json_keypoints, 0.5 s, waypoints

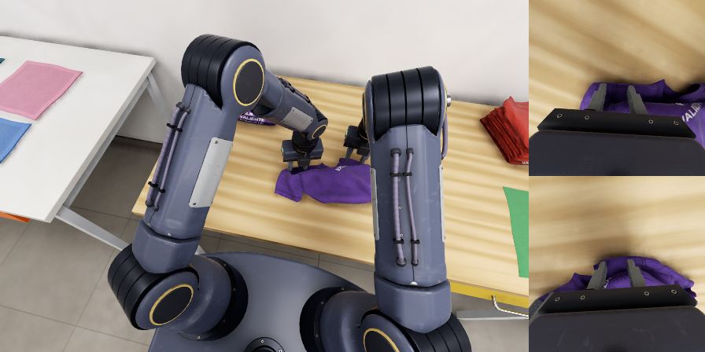R 554 -177 855, -1 0 -100, -7 -100 0, 37. L 489 1 851, 5 2 -100, 31 -95 -1, 38. Base. Head 12 60. Camera 39 13 1547, 49 10 -87, 21 -98 0
{"right": {"points": [555.0, -177.4, 975.2, 556.4, -148.8, 855.3, 552.2, -205.7, 855.2]}, "left": {"points": [483.1, -2.2, 970.9, 497.8, -27.1, 850.8, 480.0, 28.5, 851.3]}, "base": [0.0, 0.0, 0.000], "head": [0.209, 1.046]}

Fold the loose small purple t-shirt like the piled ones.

{"right": {"points": [553.8, -176.7, 962.1, 556.4, -148.8, 842.0, 552.2, -205.7, 842.2]}, "left": {"points": [483.0, -1.9, 961.0, 497.9, -27.8, 841.1, 480.1, 27.8, 841.1]}, "base": [0.0, 0.2, 0.000]}
